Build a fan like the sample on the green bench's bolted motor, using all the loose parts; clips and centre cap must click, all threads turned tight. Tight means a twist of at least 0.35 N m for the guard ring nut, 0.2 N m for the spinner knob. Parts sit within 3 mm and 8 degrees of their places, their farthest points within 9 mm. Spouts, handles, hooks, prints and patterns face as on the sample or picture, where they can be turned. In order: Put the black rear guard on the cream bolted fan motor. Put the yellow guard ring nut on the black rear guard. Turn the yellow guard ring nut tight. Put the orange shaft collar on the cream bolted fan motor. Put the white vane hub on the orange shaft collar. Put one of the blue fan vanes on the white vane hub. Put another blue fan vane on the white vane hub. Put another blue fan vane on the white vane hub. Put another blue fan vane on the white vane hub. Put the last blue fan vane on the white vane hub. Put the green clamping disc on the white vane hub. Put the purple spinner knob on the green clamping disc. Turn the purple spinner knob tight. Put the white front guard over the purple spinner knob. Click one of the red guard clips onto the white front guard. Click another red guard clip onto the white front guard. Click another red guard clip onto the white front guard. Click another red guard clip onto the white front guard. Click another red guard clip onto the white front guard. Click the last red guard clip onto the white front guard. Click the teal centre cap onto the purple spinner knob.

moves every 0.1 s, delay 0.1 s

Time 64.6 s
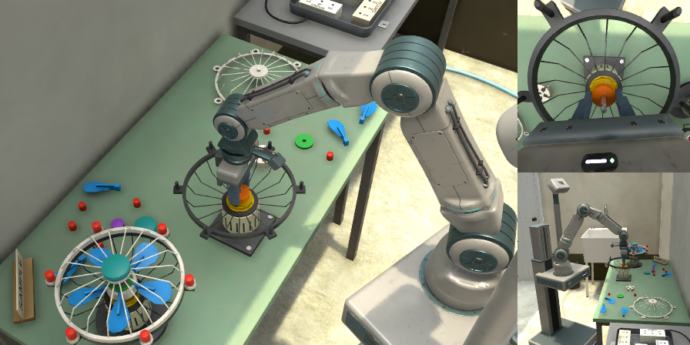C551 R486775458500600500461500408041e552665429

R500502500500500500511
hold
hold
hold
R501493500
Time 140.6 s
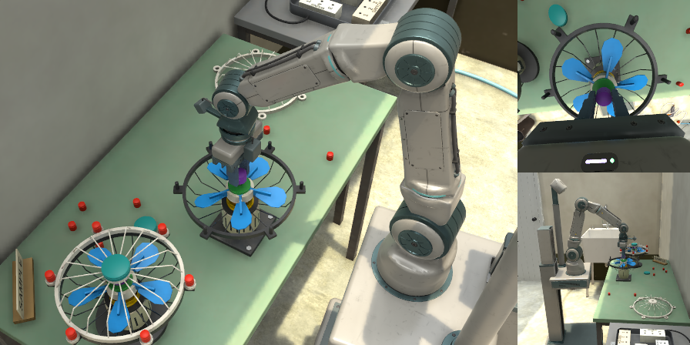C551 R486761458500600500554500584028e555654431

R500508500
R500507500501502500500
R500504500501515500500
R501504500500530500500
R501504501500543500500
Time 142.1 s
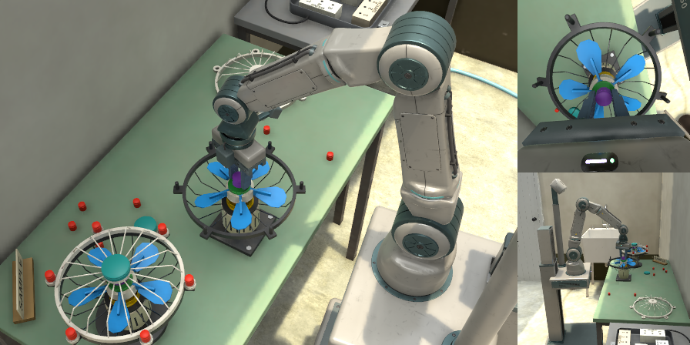C551 R486763458500600501560501420028e553654430

R500504500500555501500
R500504500500554500500
R500504500500554500500
R500504500500554501500
R500504500500554500500
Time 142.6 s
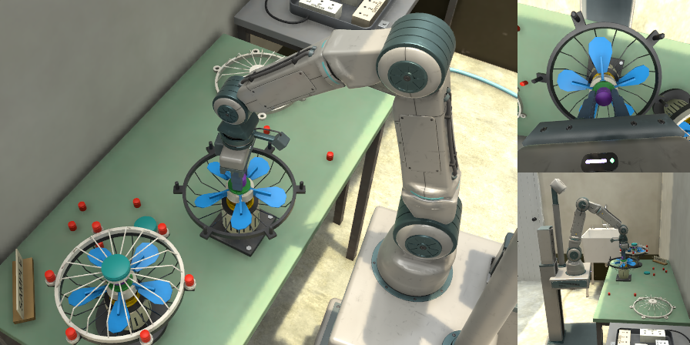C551 R486763458500600501476500403028e553654429

R500504500500554500500
R500504500500554501500
R500504500500554501500e495501495
R499504500500555501500
R499504501500555501500
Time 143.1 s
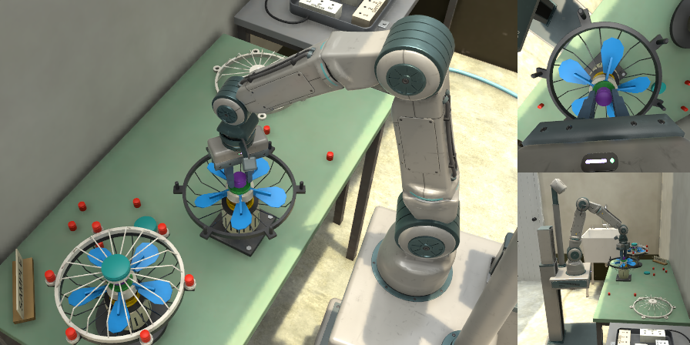C551 R486763458500600501403500474028e552654427

R500504501500554501500
R500505501500554501500
R500505501500554501500
R500505501500554501500
R500505501500554500500
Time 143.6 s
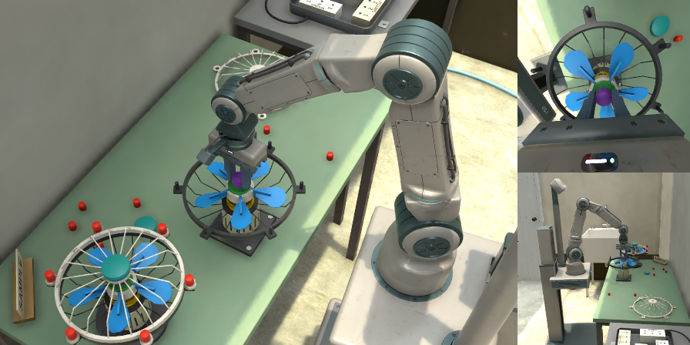C551 R486763458500600500424500565028e551655426

R500505501500554500500
R500505501500553500500
R501505501500548500500
R501505501500540500500
R501505501500524500500
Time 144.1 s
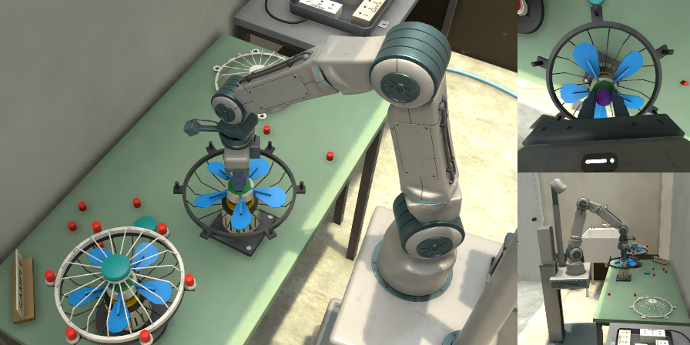C551 R486763458500600500508500600028e550655424

hold
hold
hold
R501505501500500500510
R501505501500500500509
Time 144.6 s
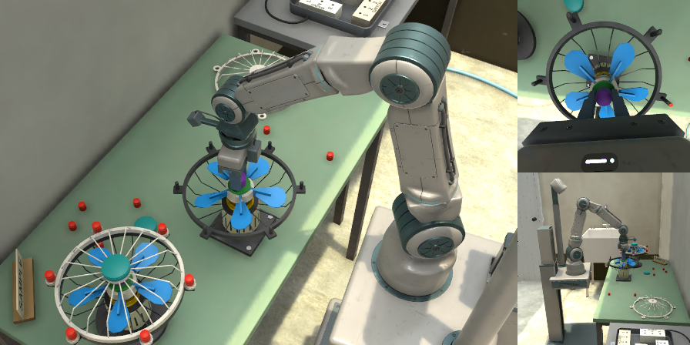C551 R486763458500600500528500596028e550655424

hold
hold
R500499499500496500500
R500499499500489500500
R500499500500484500500
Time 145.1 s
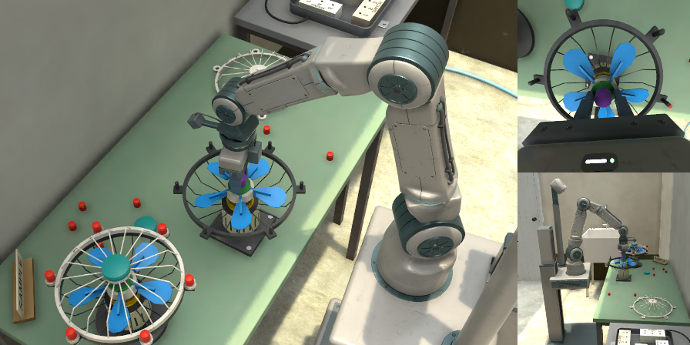C551 R486765458500600500524500597037e549655424

R501500500500482500500
R500500500500473500500
R500500500500460500500
R500500500500451500500
R500500500500447500500
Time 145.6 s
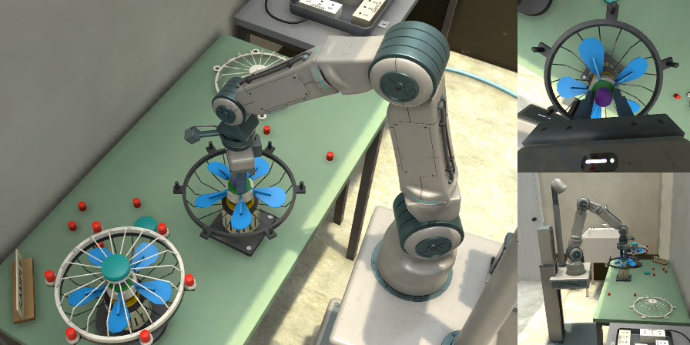C551 R486764458500600500472500596037e550655425

R500500500500446501500
R500499500500446501500
R501499500500447500500
R500500500501447500500
R500500500501446500500
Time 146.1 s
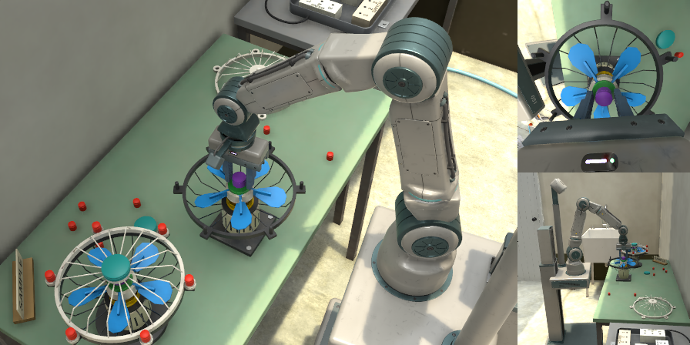C551 R486764458500600500405499531037e551655426

R500500500500446500500
R500499501500447499500
R500500500500447499500
R500500500500446500500
R501500500500446500500
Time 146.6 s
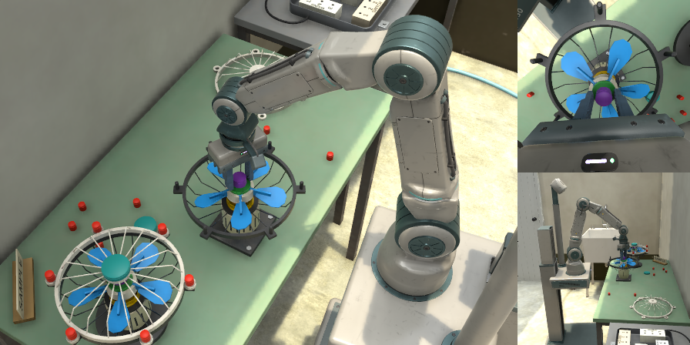C551 R486764458500600500421500439037e552655428

R500499500500447500500
R500499500500447500500
R500500500500447500500
R500500500500446500500
R500500500500446500500
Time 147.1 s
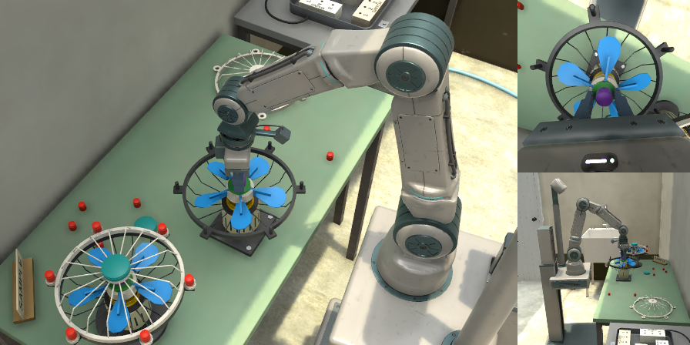C551 R486764458500600500506500400037e552654429

R500499501500447500500
R500499500501447500500
R500500500501446500500
R500500500500446500500
R500500500500447500500
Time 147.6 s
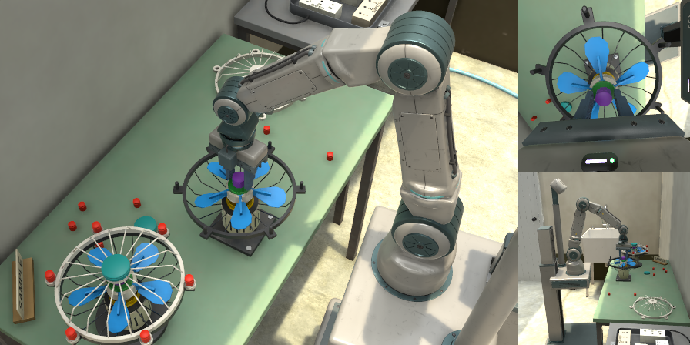C551 R486764458500600501586501449037e553654430

R500499500500447500500
R500499500500446500500
R500500501500446500500
R500500500500447500500
R500500500500450500500
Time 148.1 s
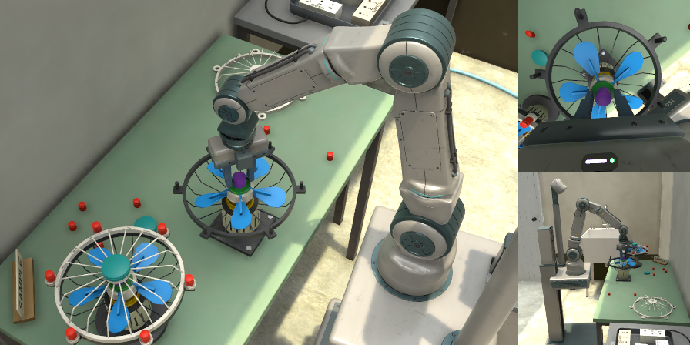C551 R486764458500600500590500543037e554654431

R500499500500456500500
R500500500500469500500
R500500500500485500500
hold
hold
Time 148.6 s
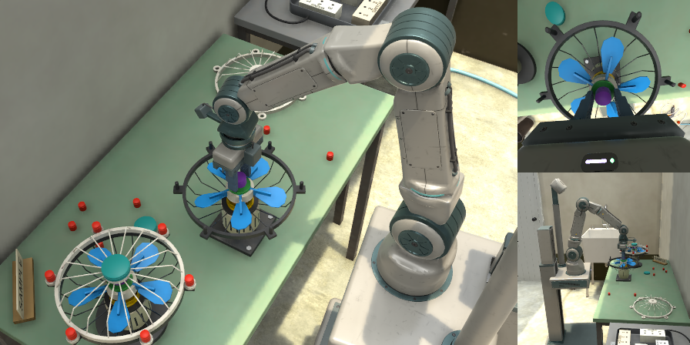C551 R486763458500600500554500584037e554654432

R500500500500501500462
hold
hold
hold
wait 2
R501500501500515500500
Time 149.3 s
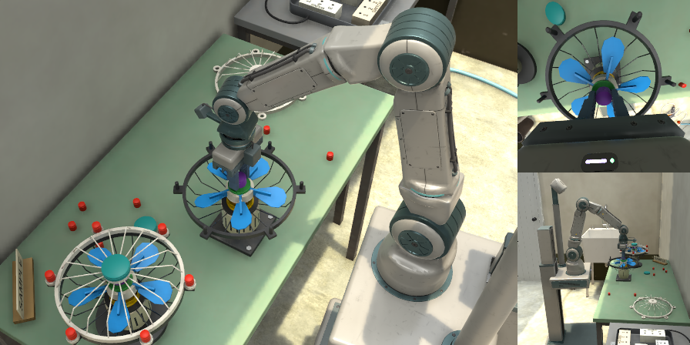C551 R486763458500600500554500584028e554654432

R501501501500531500500
R501501501500544500500
R501501501500550500500
R501501501500553500500
R501501501500554500500
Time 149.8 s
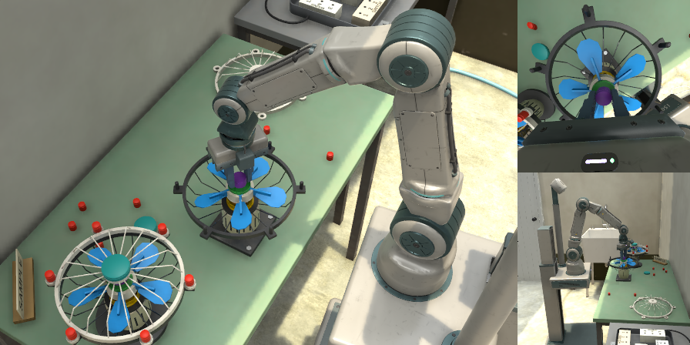C551 R486763458500600500594500533028e554654431

R501501501500554500500
R501501501500554500500
R501501501500554500500
R501501501500555500500
R501501501500555500500
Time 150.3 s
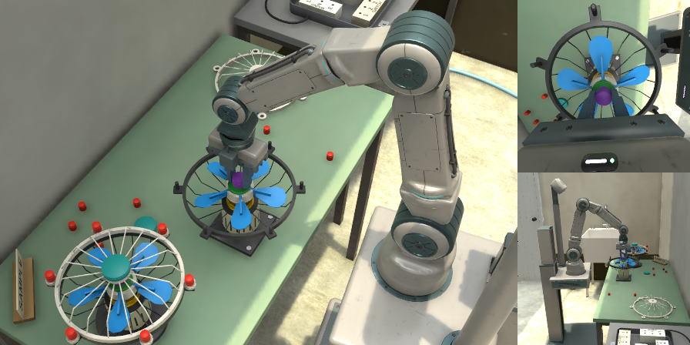C551 R486764458500600500580500441028e553654430

R501501501500554500500
R501501501500554500500
R501501501500554500500
R501501501500554500500
R501501501500554500500
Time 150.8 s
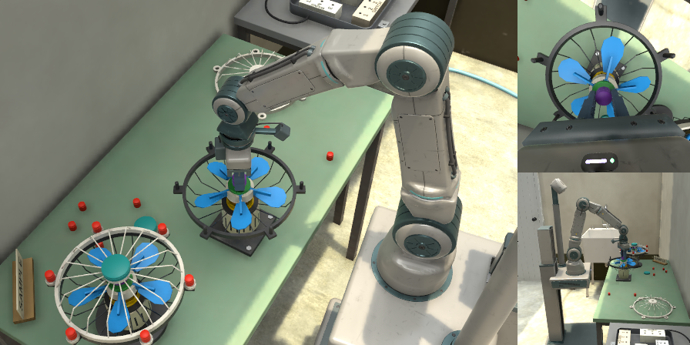C551 R486764458500600500496500400028e553654429

R501501501500554500500
R501501501500554500500
R501501501500554500500
R501501501500554500500
R501501501500555500500
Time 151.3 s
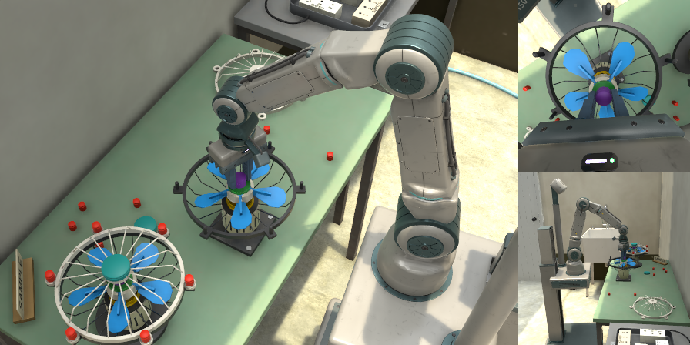C551 R486764458500600500415500447028e552654428

R501501501500555500500
R501501501500554500500
R501501501500554500500e498501494
R501501501500554500500
R501501501500554500500
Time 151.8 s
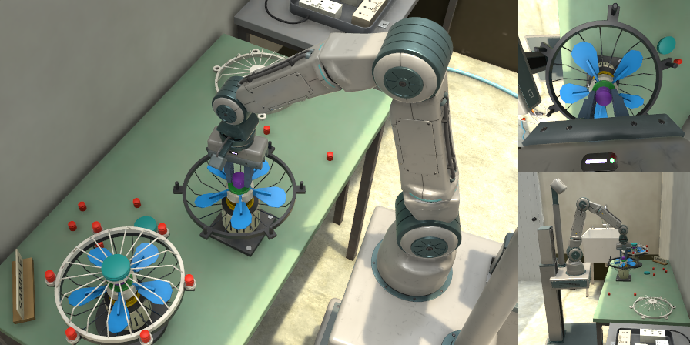C551 R486764458500600500409500541028e552655427

R501501501500554500500
R501501501500553500500
R501501501500553500500
R501501501500553500500
R501501501500548500500
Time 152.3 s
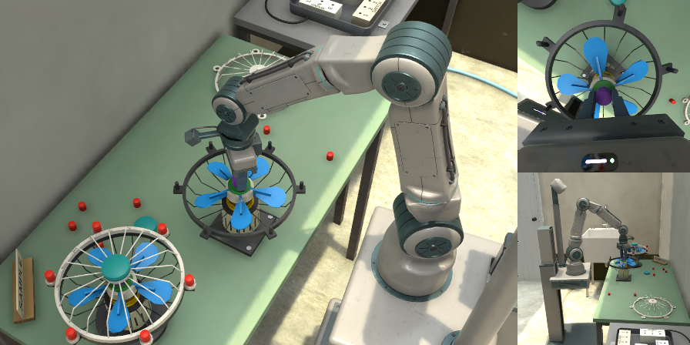C551 R486764458500600500482500598028e551655425

R500501501500539500500
R500501501500523500500
hold
hold
R501501501500500500500
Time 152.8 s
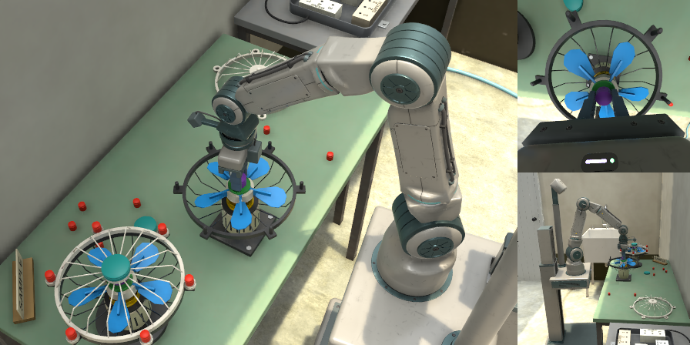C551 R486764458500600500528500596028e550655424

R501501501500500500510
hold
hold
hold
R500500499500497500500
R500500500500485500500
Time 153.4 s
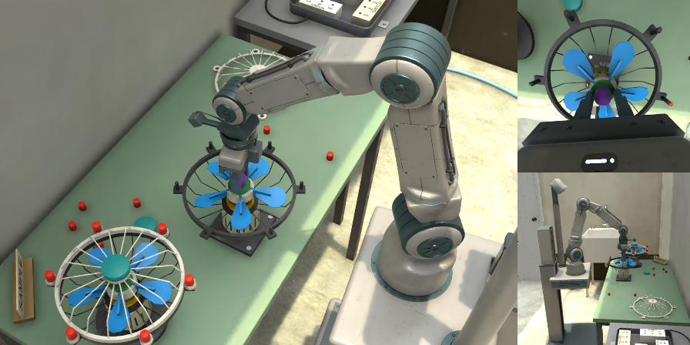C551 R486764458500600500529500596038e550655424

R500500500500470500500
R499500500500458500500
R499500500500450500500
R500500500500447500500
R500499500500447500500
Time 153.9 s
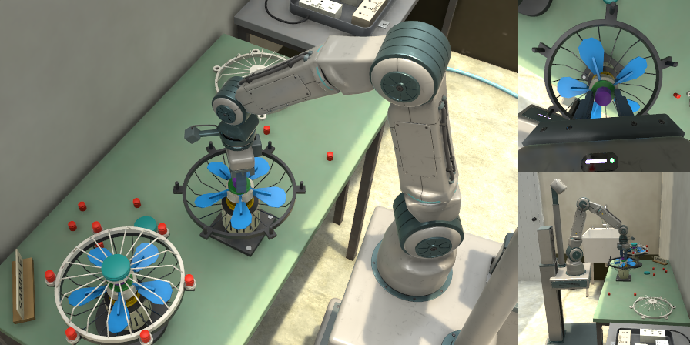C551 R486764458500600500472500596038e550655425

R500499500500447500500
R500500500500446500500
R500500500500446500500
R500500500500446500500
R500500500500447500500
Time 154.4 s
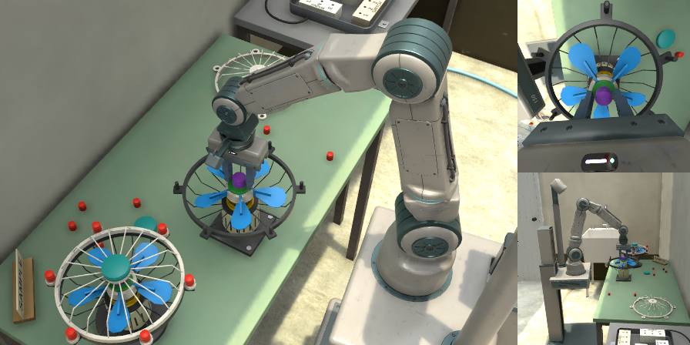C551 R486764458500600501405500531038e551655426

R500500500500447500500
R500499500500446500500
R501499500500446500500
R501500500500447500500
R500500500500447500500
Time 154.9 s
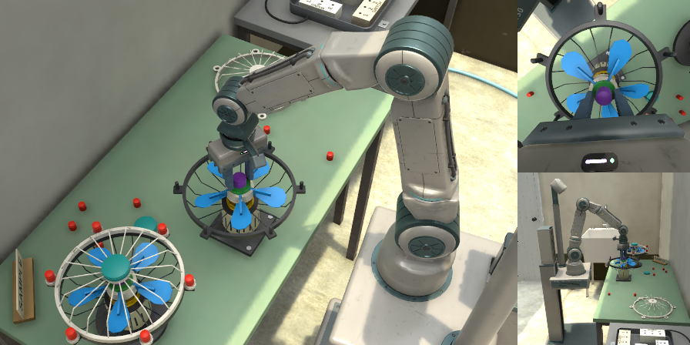C551 R486764458500600500416500446038e552655428

R500500500500447500500
R500500500500446500500
R500500500500446500500
R500500501501447500500
R500500500501447500500
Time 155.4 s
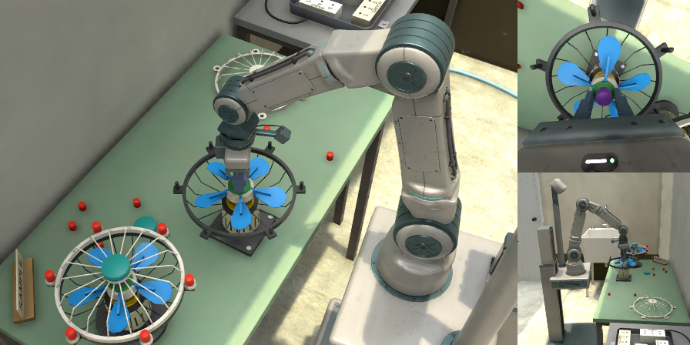C551 R486764458499600500506500400038e553655429

R500500500500446500500
R500500500500446500500
R500500500500447500500
R500500500500447500500
R500500500501446500500
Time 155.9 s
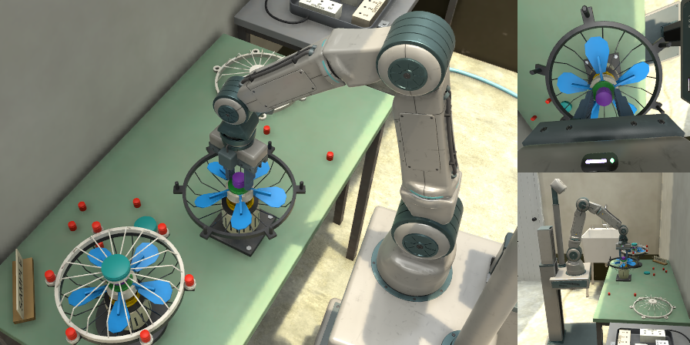C551 R486764458499600500586501449038e553655430

R500500500501446500500
R500499500500447500500
R500499501500447500500
R500500501500447500500
R500500500500453500500
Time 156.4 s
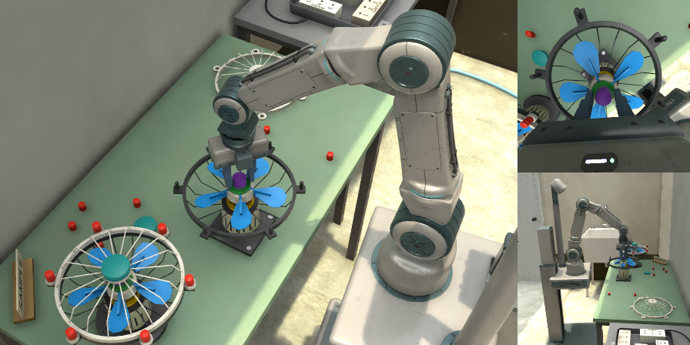C551 R486764458499600500591500542038e554655431

R500500500500462500500
R500500500500477500500
hold
hold
R500500500500500500462
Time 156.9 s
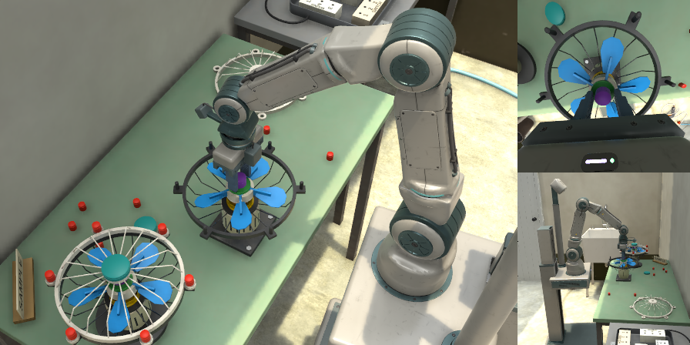C551 R486764458500600500554500584038e554655432

hold
hold
hold
hold
hold
R501500501500515500500
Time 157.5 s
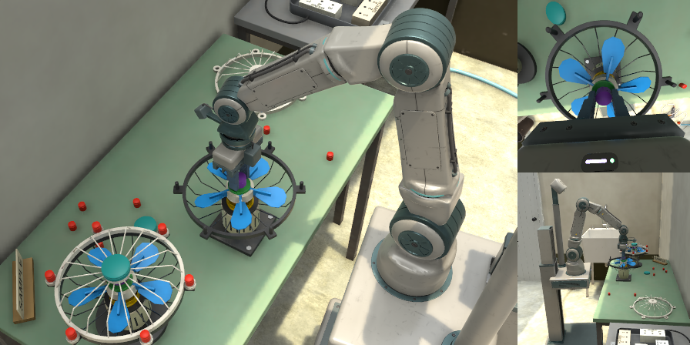C551 R486764458499600500554500584029e554655432

R501501501500532500500
R501501501500544500500
R501501501500550500500
R501501501500553500500
R501501501500554500500
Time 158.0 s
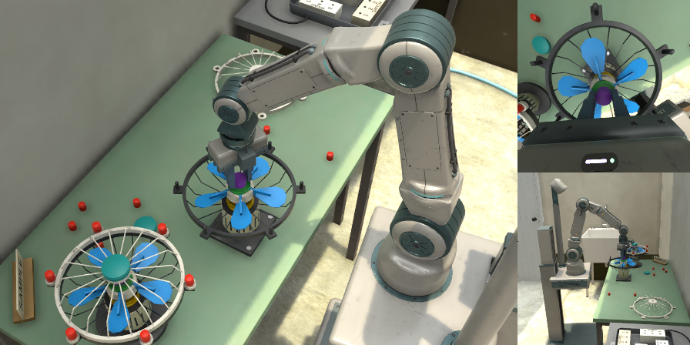C551 R486764458499600500586500550029e554655431

R501501501500554500500
R501501501500554500500
R501501501500554500500
R501501501500554500500
R500501501500554500500
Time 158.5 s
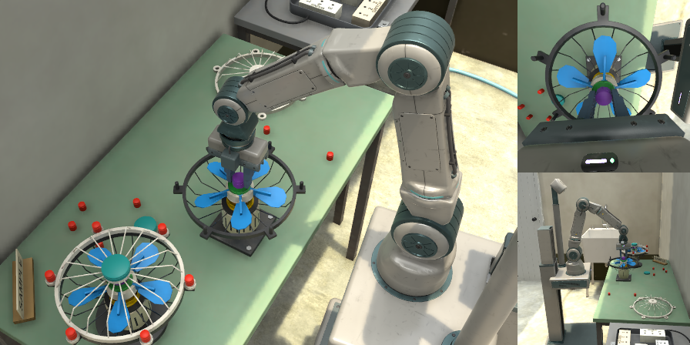C551 R486764458500600500586500448029e553655430

R500501501500554500500
R500501501500554500500
R500501501500554500500
R500501501500554501500
R500501501500554501500
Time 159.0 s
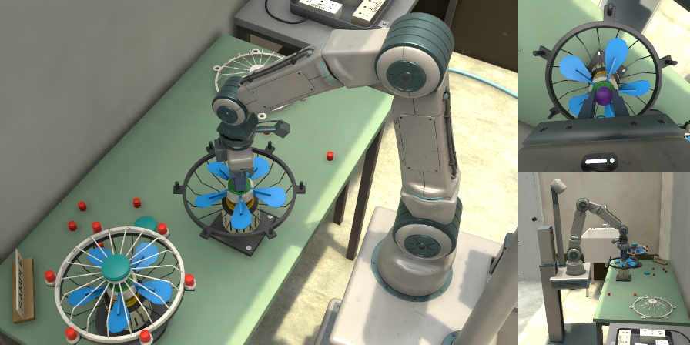C551 R486764458500600500506500400029e553655429

R500501501500554500500
R500501501500554501500
R500501501500554501500
R500501501500554501500
R500501501500554501500
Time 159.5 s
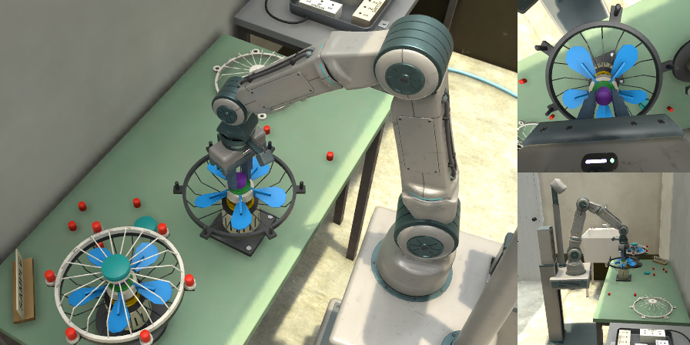C551 R486764458500600500421500439029e552655428

R500501501500554501500
R500501501500554501500
R500501501500554501500e498500494
R500501501500554501500
R501501501500554501500
